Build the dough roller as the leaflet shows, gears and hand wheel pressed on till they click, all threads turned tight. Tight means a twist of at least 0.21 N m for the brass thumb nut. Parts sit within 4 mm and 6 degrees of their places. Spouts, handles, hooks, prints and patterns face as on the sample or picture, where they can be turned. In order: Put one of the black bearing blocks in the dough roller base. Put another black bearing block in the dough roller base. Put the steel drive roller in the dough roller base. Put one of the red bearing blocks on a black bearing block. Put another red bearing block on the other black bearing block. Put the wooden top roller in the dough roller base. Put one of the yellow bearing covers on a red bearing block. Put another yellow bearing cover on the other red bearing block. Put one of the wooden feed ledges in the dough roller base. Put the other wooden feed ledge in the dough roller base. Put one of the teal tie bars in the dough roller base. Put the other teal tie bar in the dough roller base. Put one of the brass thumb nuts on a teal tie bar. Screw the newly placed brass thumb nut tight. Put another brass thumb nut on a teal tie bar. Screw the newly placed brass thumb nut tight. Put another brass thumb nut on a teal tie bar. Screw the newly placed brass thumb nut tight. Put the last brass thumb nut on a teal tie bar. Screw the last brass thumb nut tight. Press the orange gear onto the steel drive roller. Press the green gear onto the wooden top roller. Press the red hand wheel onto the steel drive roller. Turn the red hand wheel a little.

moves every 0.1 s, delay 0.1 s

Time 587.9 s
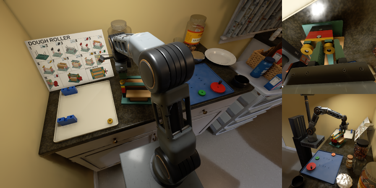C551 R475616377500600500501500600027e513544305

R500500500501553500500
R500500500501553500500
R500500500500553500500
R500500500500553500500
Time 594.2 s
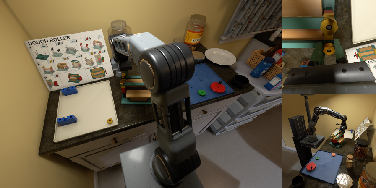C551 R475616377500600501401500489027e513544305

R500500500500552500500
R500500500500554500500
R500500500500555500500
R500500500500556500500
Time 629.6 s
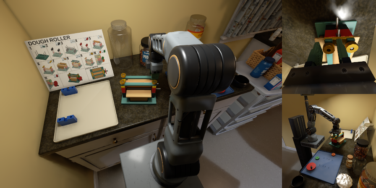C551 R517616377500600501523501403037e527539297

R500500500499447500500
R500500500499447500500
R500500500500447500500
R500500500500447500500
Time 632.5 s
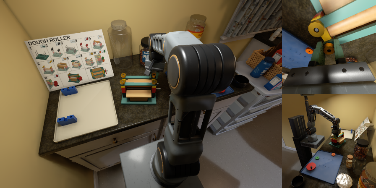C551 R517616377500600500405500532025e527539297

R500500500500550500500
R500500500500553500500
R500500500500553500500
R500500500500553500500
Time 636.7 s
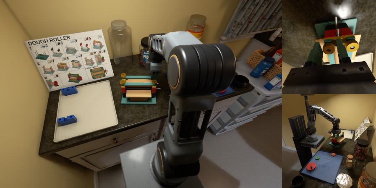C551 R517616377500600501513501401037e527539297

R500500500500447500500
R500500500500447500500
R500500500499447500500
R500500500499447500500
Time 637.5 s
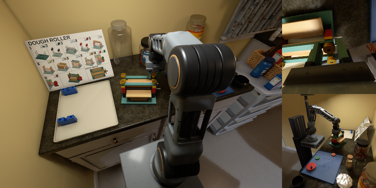C551 R517616377500600500599500514037e527539298

R500500500500447500500
R500500500500447500500
R500500500500447500500
R500500500500447500500
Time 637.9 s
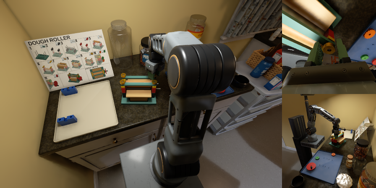C551 R517616377500600500560500580037e527539297

R500500500500447500500
R500500500500447500500
R500500500500447500500
R500500500500447500500
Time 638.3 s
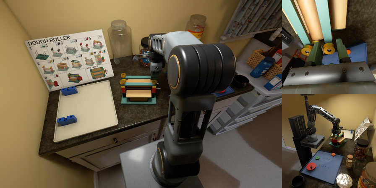C551 R517616377500600500486500599037e527539297

R500500500500447500500
R500500500500447500500
R500500500500448500463
R500500500500452500500
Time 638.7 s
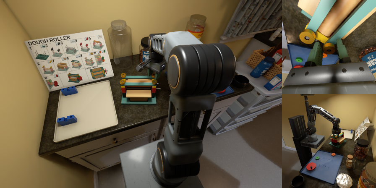C551 R517616377500600500420500560037e527539298

R500500500500460500500
R500500500500476500500
hold
hold
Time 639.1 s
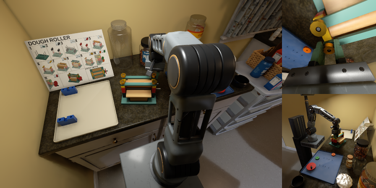C551 R517616377500600500401500516025e527539298

hold
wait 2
R500500500500516500500
R500500500500533500500
R500500500500543500500
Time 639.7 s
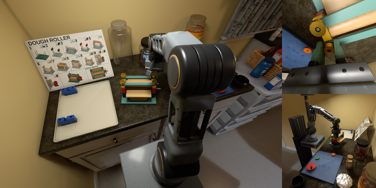C551 R517616377500600500403500525025e527539298

R500500500500548500500
R500500500500551500500
R500500500500551500500
R500500500500551500500
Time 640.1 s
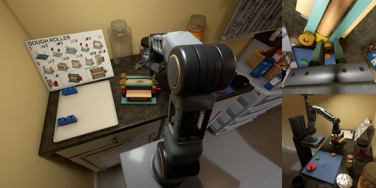C551 R517616377500600500441500581025e527539298

R500500500500551500500
R500500500500551500500
R500500500500551500500
R500500499500551500500
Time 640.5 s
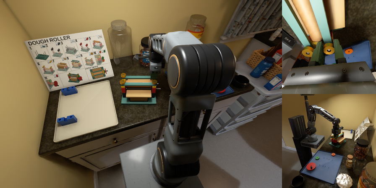C551 R517616377500600500513500599025e527539298

R500500499500552500500
R500500499500552500500
R500500499500551500500
R500500499500551500500
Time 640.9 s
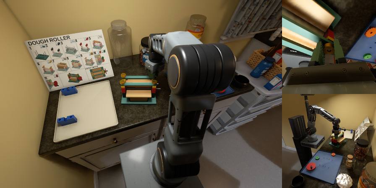C551 R517616377500600500578500563025e527539297

R500500499500551500500
R500500499500551500500
R500500499500551500500
R500500499500552500500
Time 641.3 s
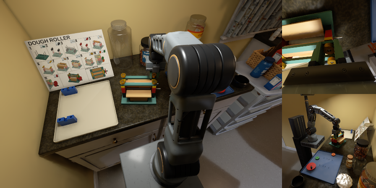C551 R517616377500600501600500492025e527539297

R500500499500551500500
R500500499500546500500
R499500499499540500500
R499500499499533500500
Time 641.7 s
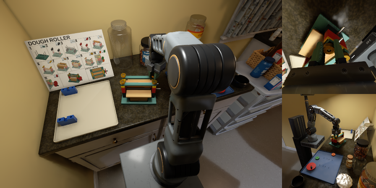C551 R518616377500600501568501427025e527539297

R499500499500528500500
R499500499500526500500
R499500499500526500500
R499500499500526500500
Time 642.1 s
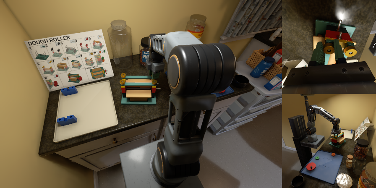C551 R517616377500600501530501405025e527539297

R499500499500525500500
R499500499500525500500
R499500499500526500500
R499500500500526500500
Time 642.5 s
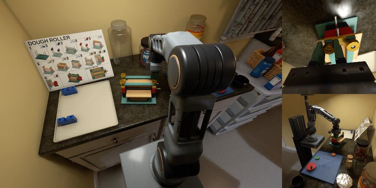C551 R517616377500600501492501400025e527539297

R499500500500525500500
R500500500500499500500
hold
hold
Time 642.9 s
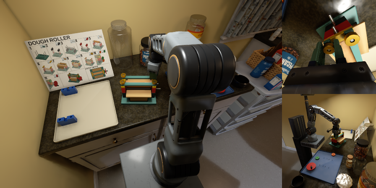C551 R517616377500600501469501405025e527539298

hold
hold
R500500500500504500500
R500500500500509500500
R500500500500509500500
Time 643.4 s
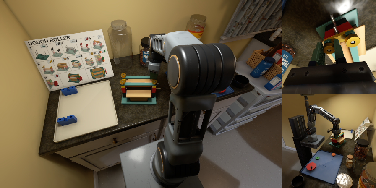C551 R518616377500600501472501404025e527539298

hold
hold
R500500500500502500512
hold
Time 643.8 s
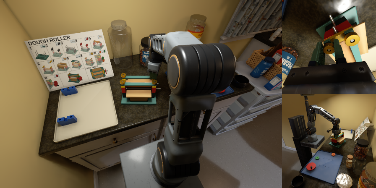C551 R518616377500600501466501406025e527539298

hold
hold
hold
R500500500500500500500
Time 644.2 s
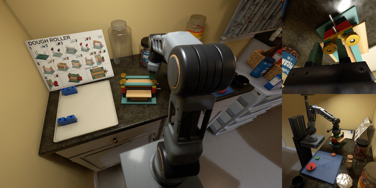C551 R518616377500600501465501406037e527539298

hold
hold
R500493500
R502485501500499500500
R511481505500496498500
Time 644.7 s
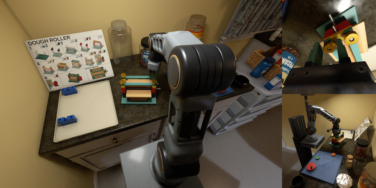C551 R518614377500600501465501406037e527539297

R522481510499493496500
R533485517498490494500
R542490521498487493518
R547496523498485492500
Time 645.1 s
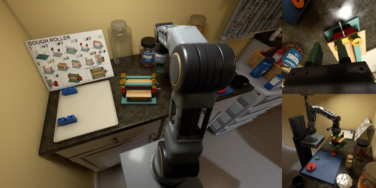C551 R528607382507600499477501403037e528540299

R548502523499484492500
R545513522499485492500
R541524521500486492500
R533536517501489494500
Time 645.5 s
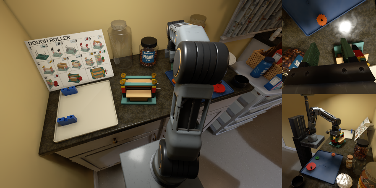C551 R550612393519598500502500400055e533545311

R525543513501491495500
R519543510500493496500
R515538508501495497500
R510529505501497498500
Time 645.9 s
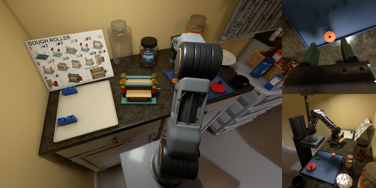C551 R559627398524597503512500401055e536549317

R504519502
R500509501
hold
hold
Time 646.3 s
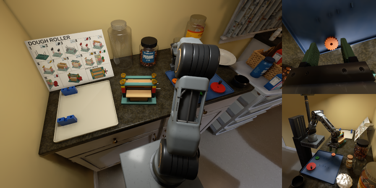C551 R561634399526597504513500401055e537551321

R500506499500500500505
R500512498
R501519498
R501523499
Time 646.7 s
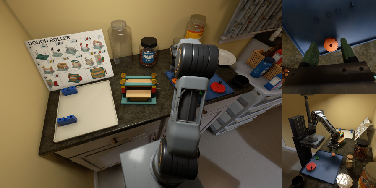C551 R561637398526597504513500401055e537552321

R500521499
R500514499
R500507500
hold
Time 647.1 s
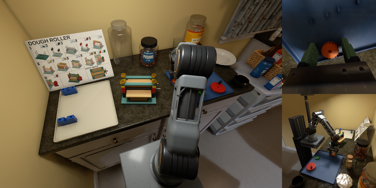C551 R561645398526597504513500401060e537554324

R500500500
R500499499500500500460
R500499500500500500460
R500500500500500500460
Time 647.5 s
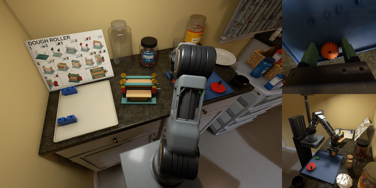C551 R561645398526597504513500401060e537554324

hold
R500500500500500500460
R500500500500500500460
R500500500500500500490
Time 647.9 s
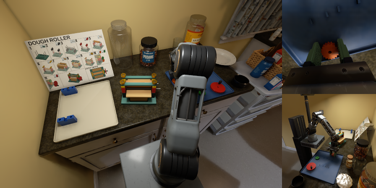C551 R561645398526597504513500401041e537554324

R500500500500500500490
R500500500500500500490
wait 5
R500492500
R500485500500500501500
R497481498500501505500
R495483494499501509500
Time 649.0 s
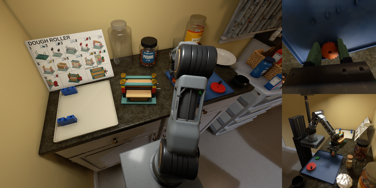C551 R561642398525597504514501401041e537553323

R493489491498501514500
R491497489497502517500
R490500489497502518500
R490500489498501518500
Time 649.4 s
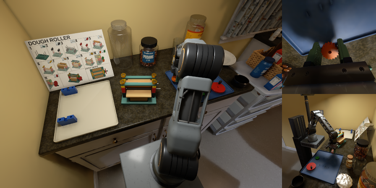C551 R557638394503600501511500401041e540551319

R491500488498501519500
R491500488498502519500
R490500489498502518500
R490499489499501518500
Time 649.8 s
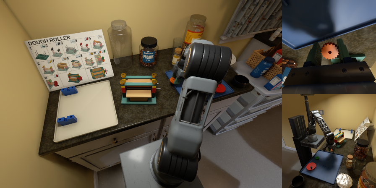C551 R554638389479598498509500400041e543551318

R490499489499501518500
R491498489498502518500
R491498489498502519500
R491498489499501519500
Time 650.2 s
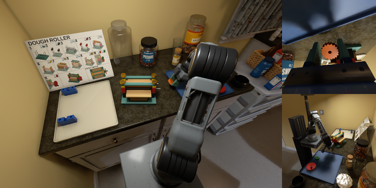C551 R549637385454589497507500400041e546551318

R491498489499501518500
R491498489499501518500
R491499489499502519500
R491500489499502519500
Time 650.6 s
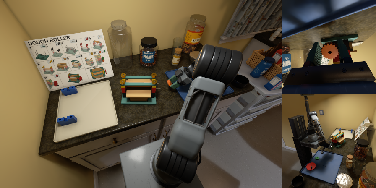C551 R545636380431573497505500400041e551553318

R492501489499501518500
R492502490499501518500
R492503490499501518500
R492504489500501518500
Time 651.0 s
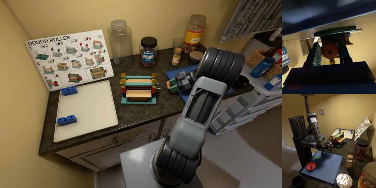C551 R542636375414551498503500400041e555556320

R491504490500502516500
R489504492500502514500
R487502495500500509500
R486501498
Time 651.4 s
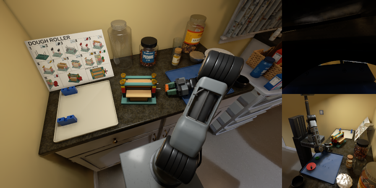C551 R538638371404529500500501400041e558560323

R491500499
R497500500
hold
hold
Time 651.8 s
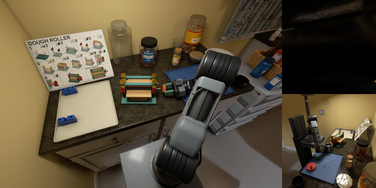C551 R534638371403526499501501400041e557560324

R499500500
R498500500
R496500499500501500500
R494500499
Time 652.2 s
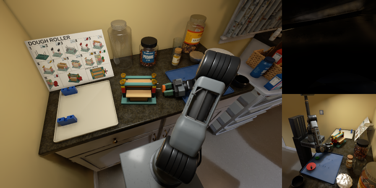C551 R533639371403526499501501400041e557560324

R494499500
R494499500
R495500500
R495500500
